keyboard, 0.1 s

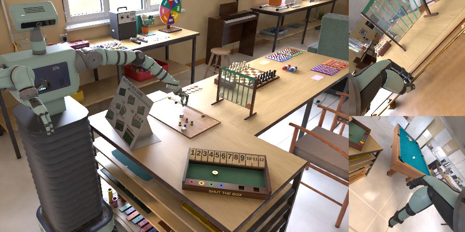R -481 592 942, 0 100 0, 68 0 -74, 81, tips 13 -10 103, 20 89 104, 5 90 105. L 78 945 1801, 0 100 0, -74 0 -67, 3, tips 13 -29 105, 20 -45 106, 5 -45 106. Base. Camera 973, 1 50 87, 100 -1 0

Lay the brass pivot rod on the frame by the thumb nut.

L> x3 thumb 0 -1 0 middle 0 1 -1
